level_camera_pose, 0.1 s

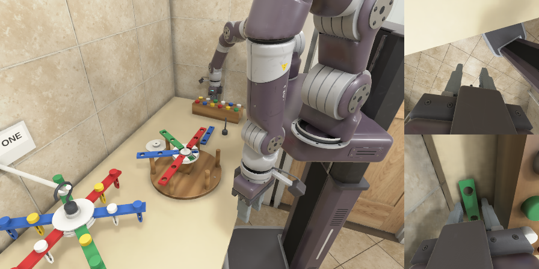R 77 651 1281, 0 100 -1, -32 -1 -95, 41. L 120 478 375, 1 100 0, 72 -1 70, 38. Base. Camera 1465, 0 56 83, 100 -1 0
R519663570500600499468499405041 L530620344501600500572499570038 B500500500

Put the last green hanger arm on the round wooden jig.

R519663570500600499468499405001
